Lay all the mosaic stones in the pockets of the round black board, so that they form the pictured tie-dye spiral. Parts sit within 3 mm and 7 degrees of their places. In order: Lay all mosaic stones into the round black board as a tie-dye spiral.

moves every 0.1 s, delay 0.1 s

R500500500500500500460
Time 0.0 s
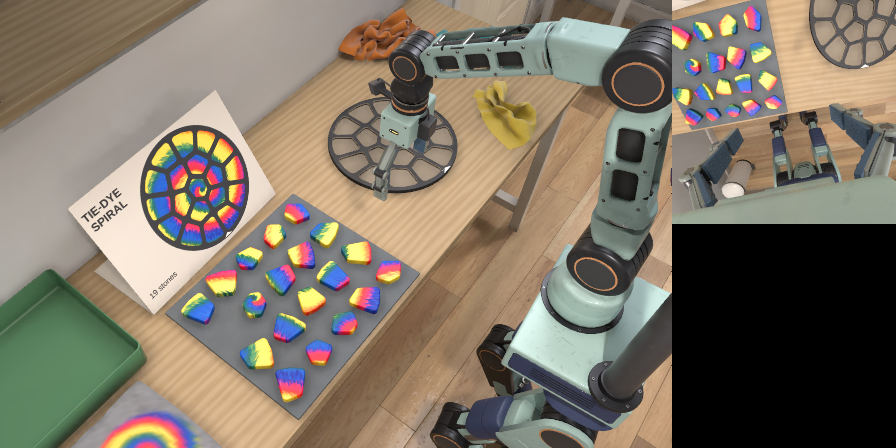C554 R531733454500600500556500583138e598631408

R500502499500503500460
R500505498500507500460
R500510496500512500460
R500516494500518500460
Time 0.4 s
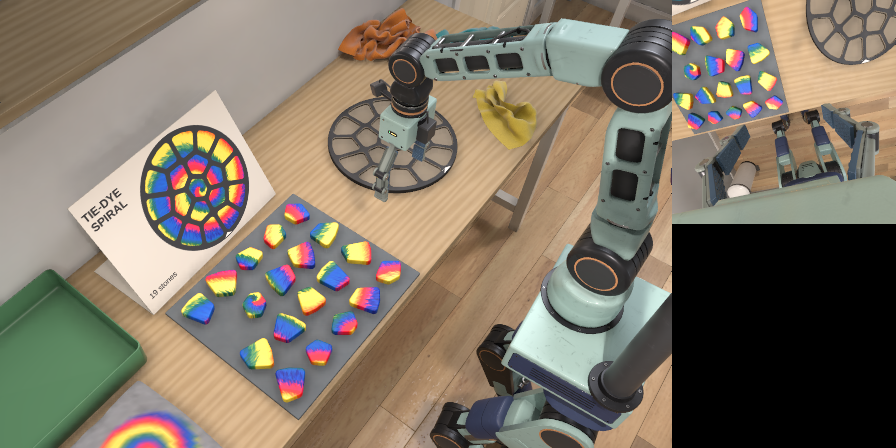C554 R531734454500600500560500580120e598631408

R500523491500522500460
R499531489500525500469
R500537489500526500500
R500540489500526500500
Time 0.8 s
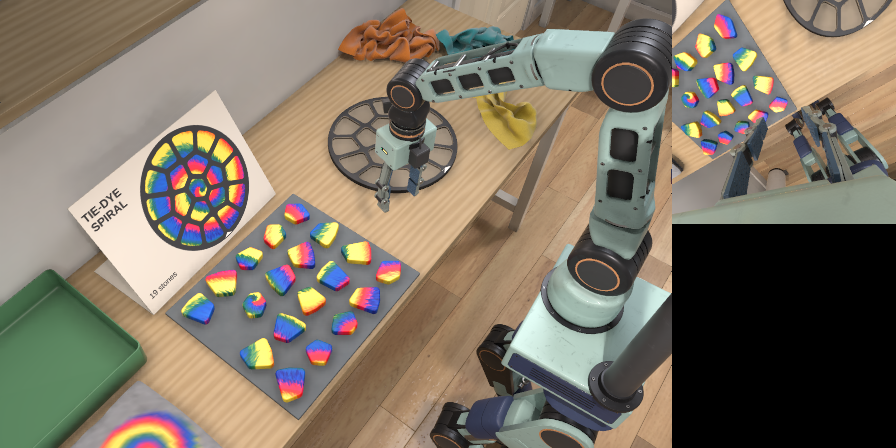C554 R531747449501600500585499553061e595632409

R500543488500526501500
R500547488500526501500
R500547489500525500500
R500546490500525500500
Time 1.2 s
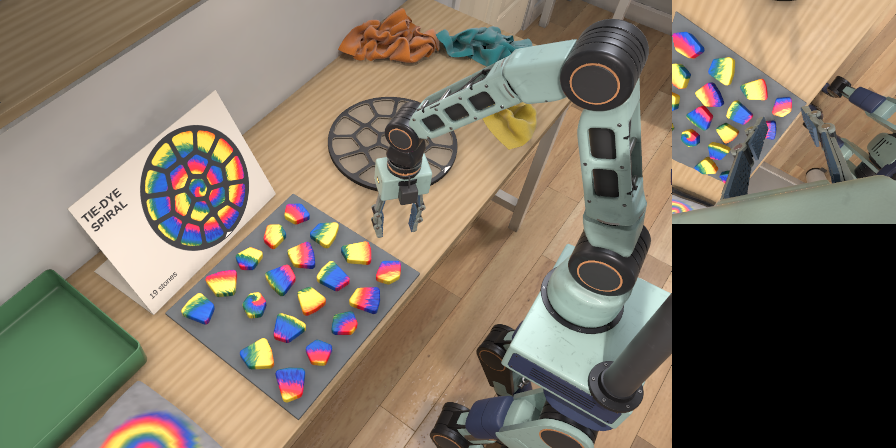C554 R530766444501600500599500516061e586635413

R500542491501525501500
R501536493501524501500
R501527494500520500500
R500520496500516500500
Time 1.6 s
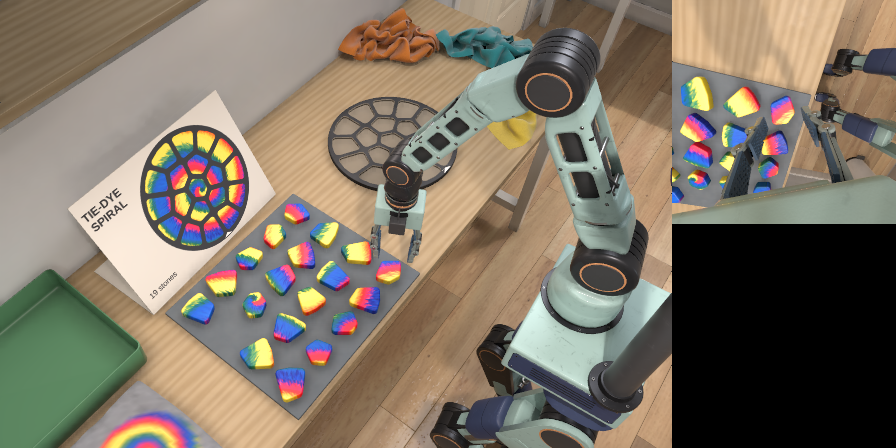C554 R530782441500600500599500483061e574641416

R500512498500511501500
R500507499500506501500
R500503499500503500500
R500501499
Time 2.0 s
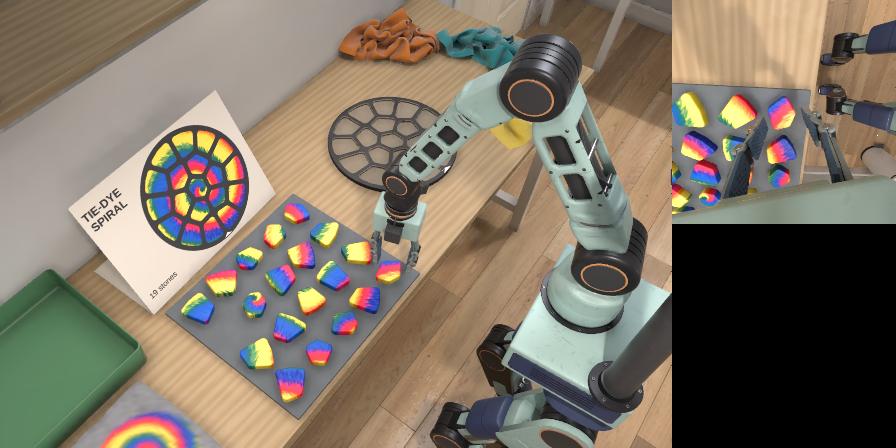C554 R530789440500600500594500466061e569643417

hold
hold
hold
R497510499500499500500
R495519498
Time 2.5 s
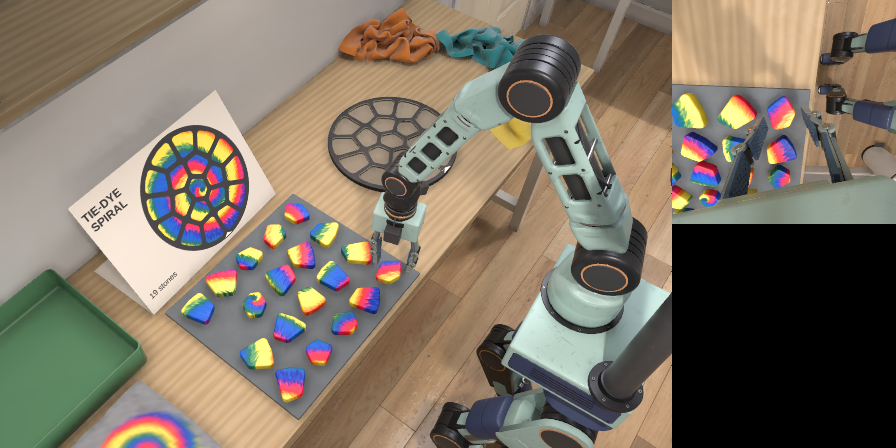C554 R530789440500600500594500465061e568644417

R496519498
R499511499
R500505500
R500503501
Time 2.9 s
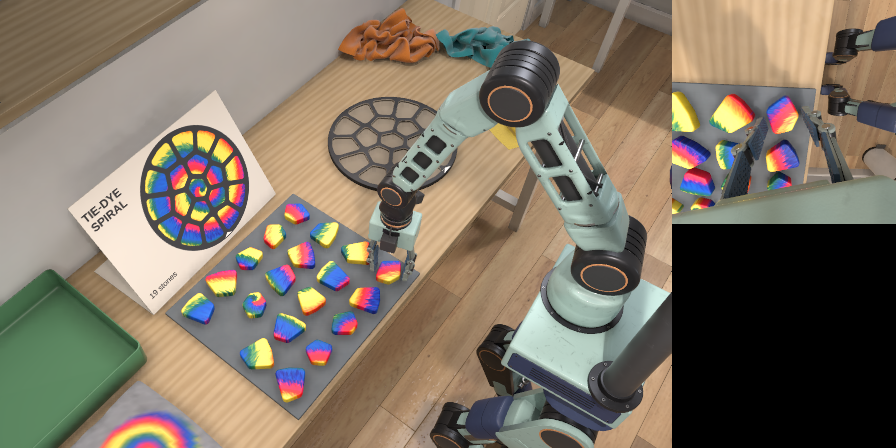C554 R529796439500600500594499466061e563648419

hold
R500500500
R500500500500500500486
R500500500
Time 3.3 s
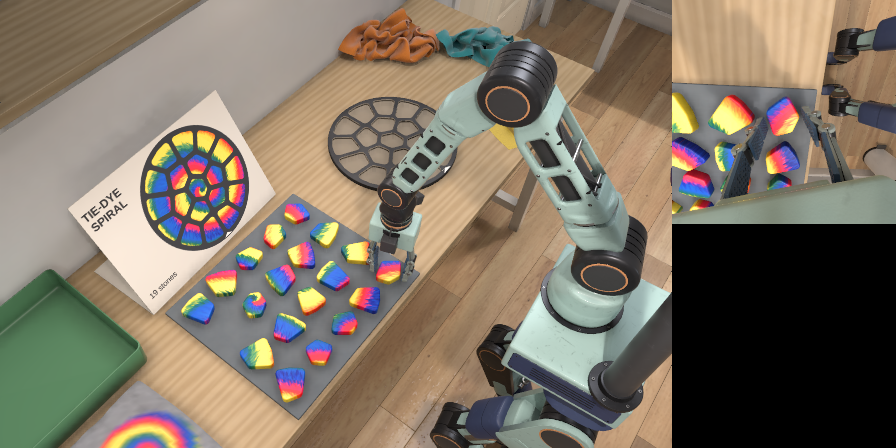C554 R529797439500600500594500466061e562648420

hold
hold
hold
hold
R500493500
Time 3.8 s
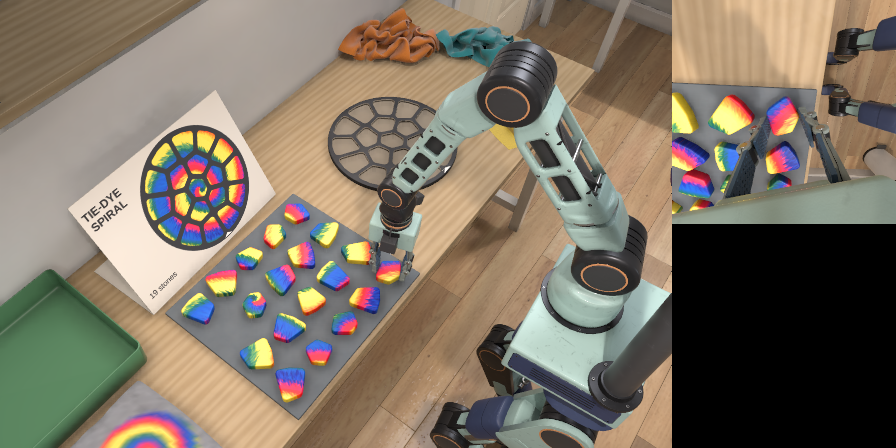C554 R529797439500600500594500466050e562648419

R500485500
R500472499
R500465499
R500472500500500500500
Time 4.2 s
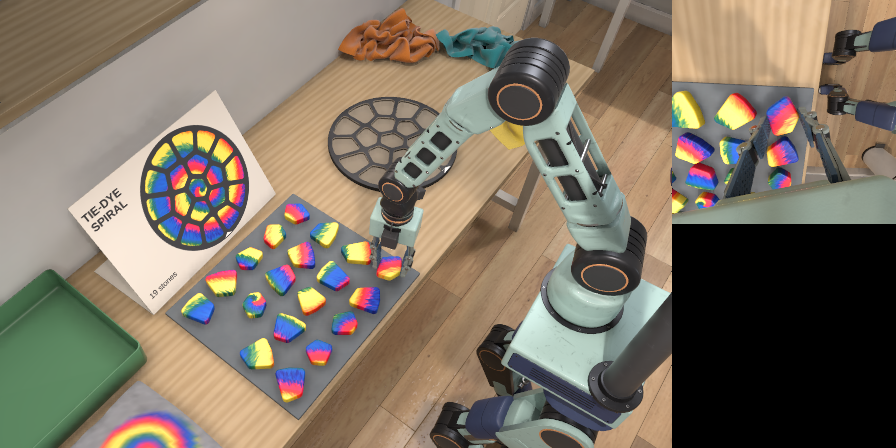C554 R529790439500600500594500466050e567644417

R500487500
R499496501
hold
R500500500
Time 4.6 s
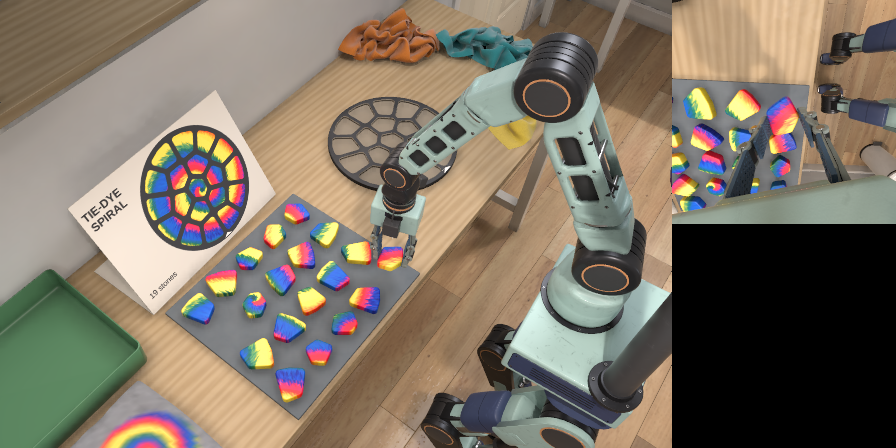C554 R529782439500600500594500466050e572641414

hold
B501500500
B509499497
B524497493
B539496489
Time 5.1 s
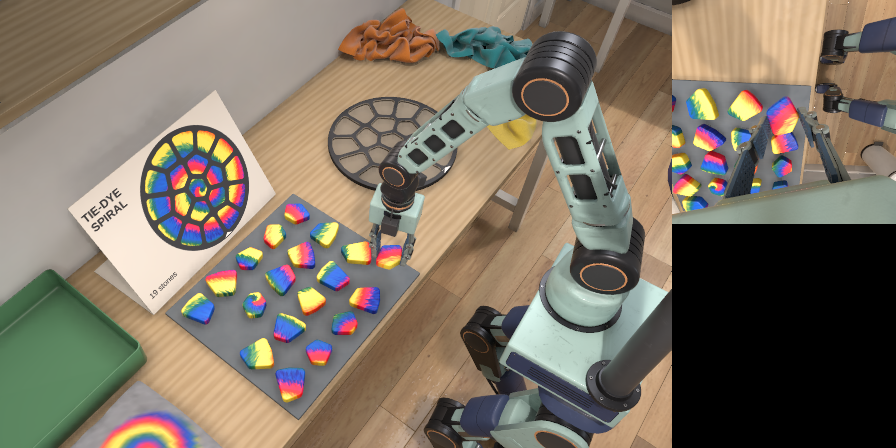C554 R528782440500600500594500465050e572641415

B549495486
B552494485
B547494486
B537496489
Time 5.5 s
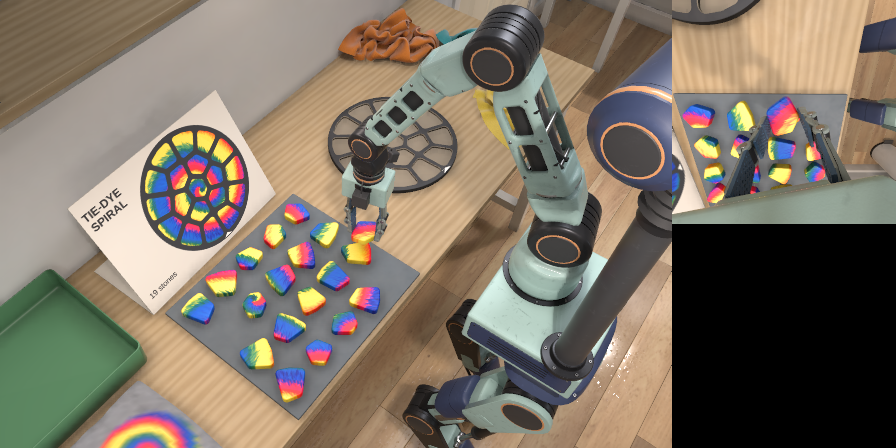C554 R514782459500600500592500461050e558641430

B522498494
hold
hold
hold
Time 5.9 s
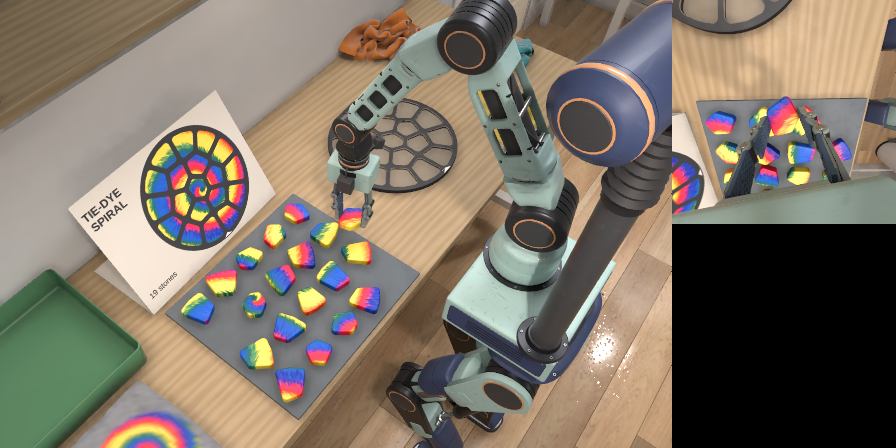C554 R508782466500600500592499460050e550641438

hold
hold
hold
R501500505500498500500
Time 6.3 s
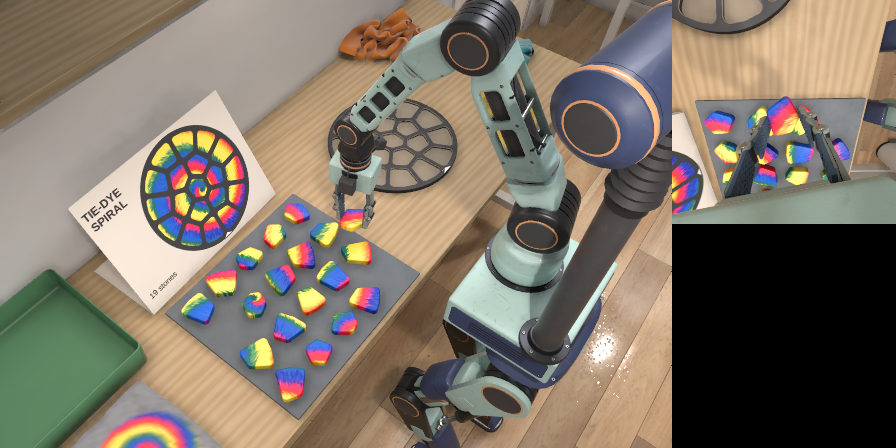C554 R509782465500600500592500460050e551641438

R502500512500495500500
R503501521500491500500
R504501529500489500500
R505501538500487500500
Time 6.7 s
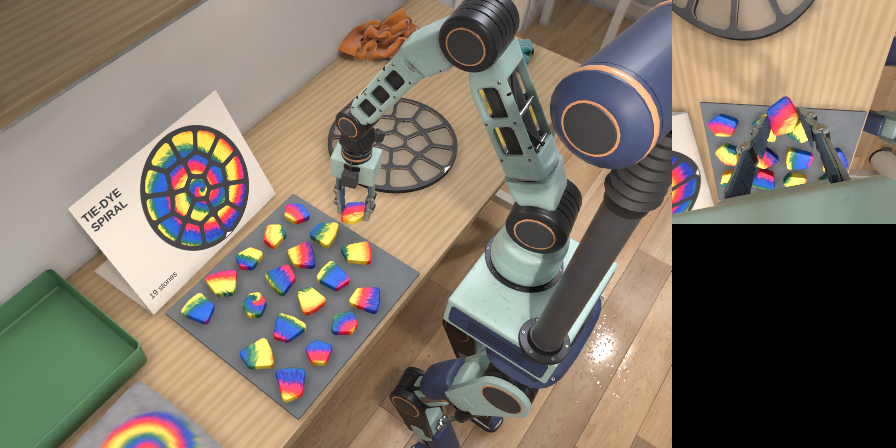C554 R509782471500600500594500467050e551641441

R506502545500486500500
R506502548501487500500
R506502549501486500500
R506501548501486500500
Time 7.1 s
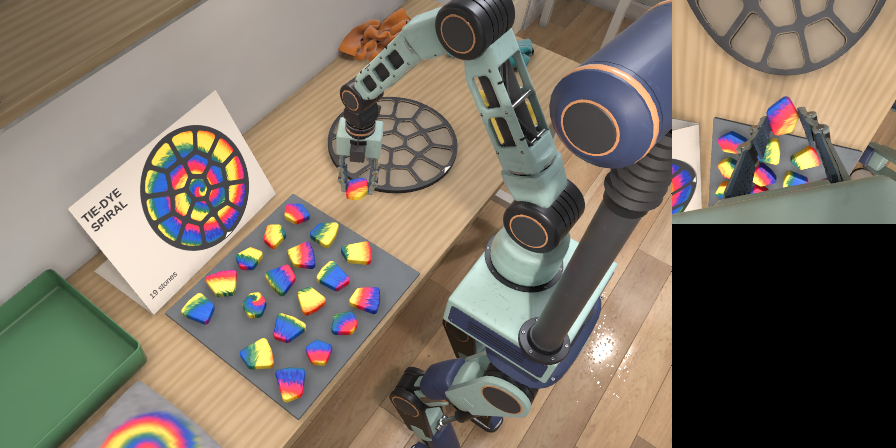C554 R512783492500600500599500489050e551645452

R506502549500486500500
R506502548500486501500
R506502548501486501500
R506502548501486500500
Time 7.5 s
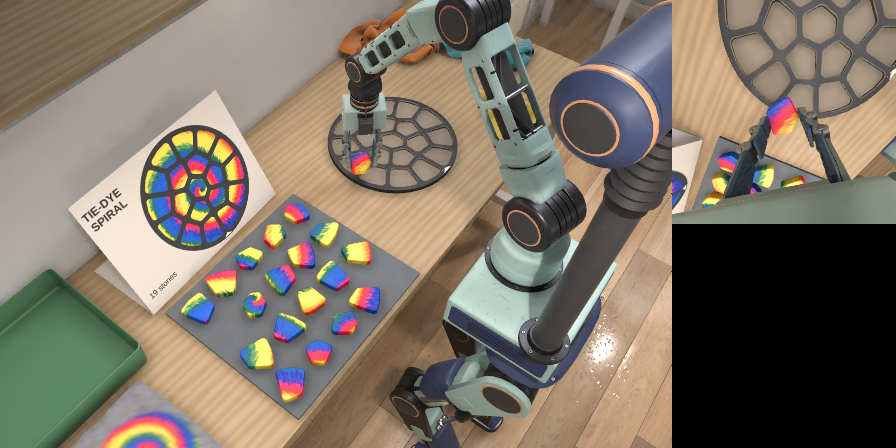C554 R515784513500600499599500511050e553651464

R506502547501486500500
R506502545501486500500
R505503541501486500500
R504505536501487500500
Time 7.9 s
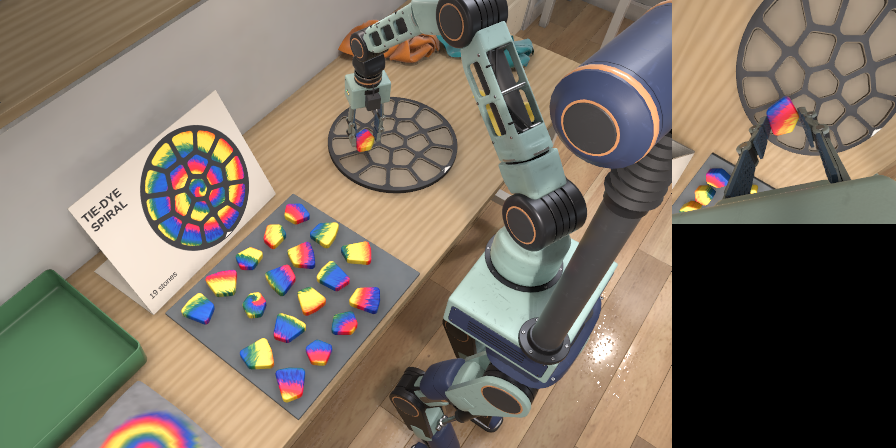C554 R518785533500600500595500532050e556659476

R504506529501488501500
R503506520501490501500
R502506513500492500500
R500505508500495500500
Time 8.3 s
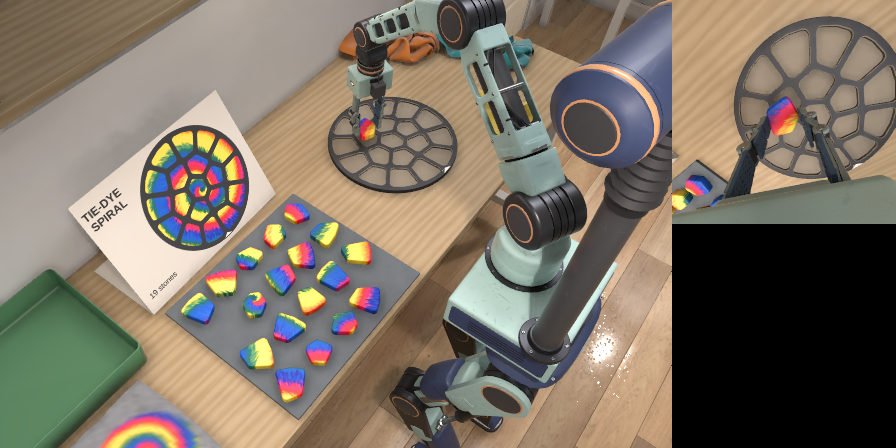C554 R519787545500600500588500547050e558667484

R500503505
R500501502501499500500
hold
hold
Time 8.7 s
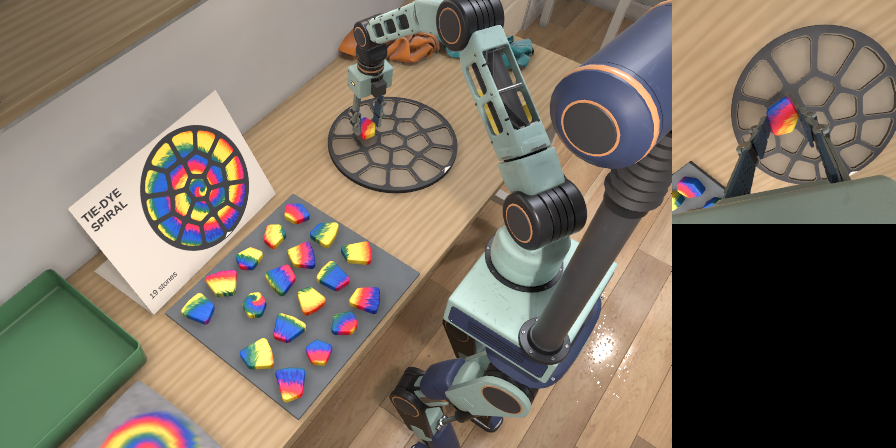C554 R519789547500600500586500551050e558669486

hold
hold
R503507501
R505515501
R504516501499501500500
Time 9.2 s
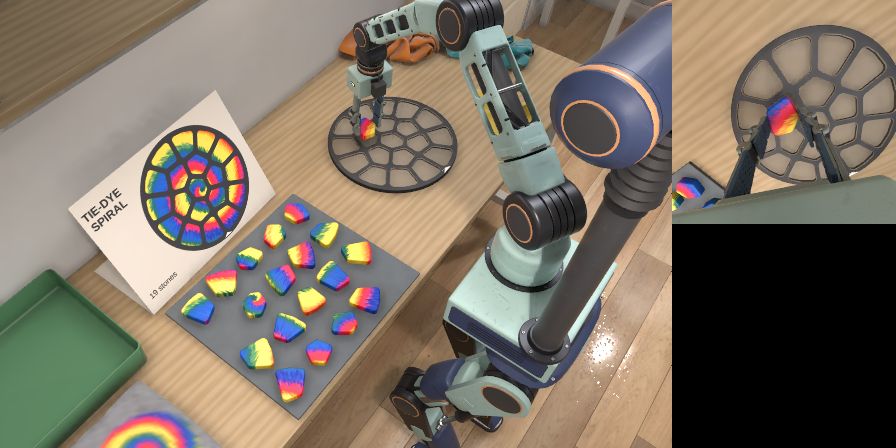C554 R519790547500600501586500551050e558669486

R501511500
R500506500
R500505500
R500504500
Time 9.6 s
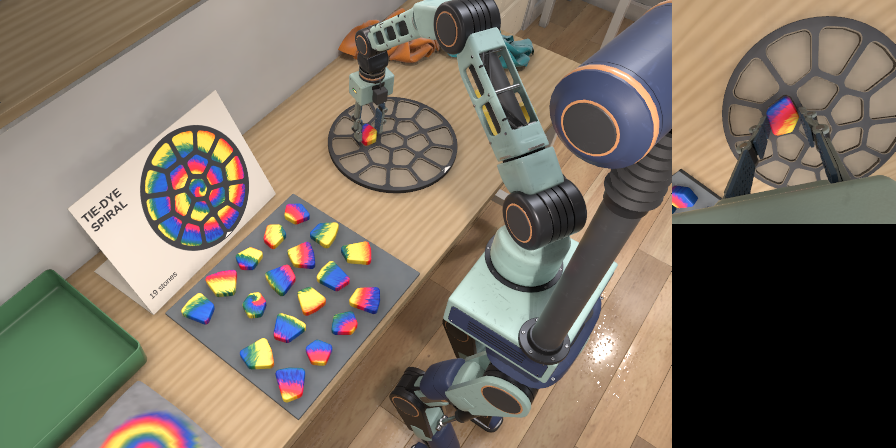C554 R520795547500600500587500550050e557672488

R500503500
hold
R500500500500500500510
R500500500500500500507
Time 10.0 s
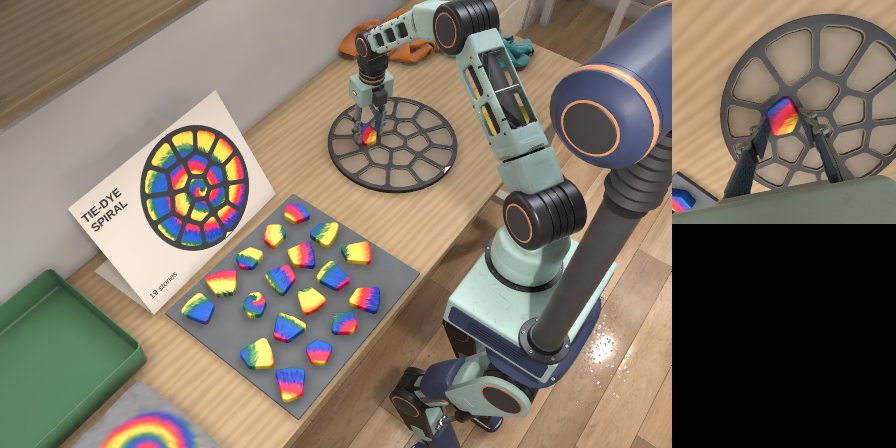C554 R520796547500600500587500550050e557673488

hold
hold
hold
hold
R500494500
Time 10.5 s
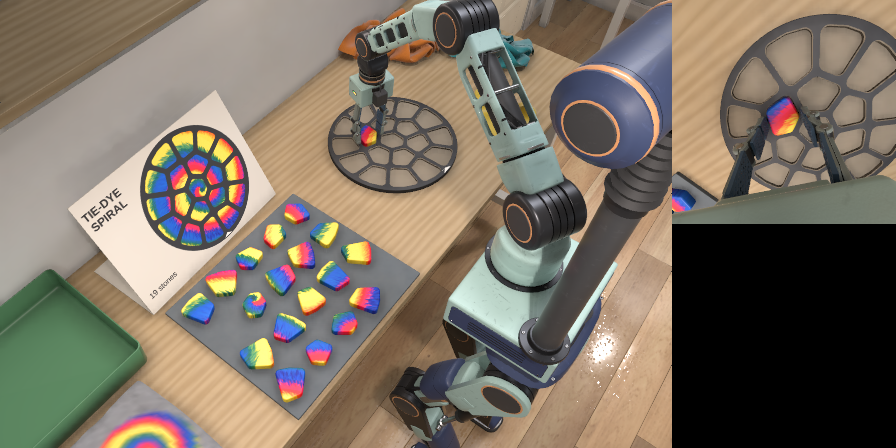C554 R520796547500600500587500550057e557673488

R500487500
R499483498500498500500
R498484494500496500518
R495486486500492500500
